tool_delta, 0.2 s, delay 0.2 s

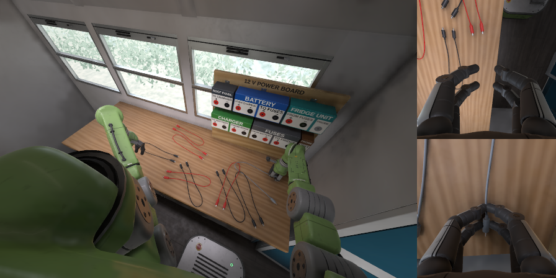R 395 806 397, -6 100 3, 45 0 89, 0, tips 18 -5 147, 18 6 148, -18 11 146, -18 -14 146. L -362 599 403, 0 100 1, -38 0 -92, 26, tips 18 21 147, 18 -21 147, -18 -21 147, -18 21 147. Base. Camera 821, 0 76 65, 100 0 0

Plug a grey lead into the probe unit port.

R499499509500500500500t500541465i500446444m500448453r500554453 L501499500500500500499t500499500i500500500m500500500r500500500 B500500500
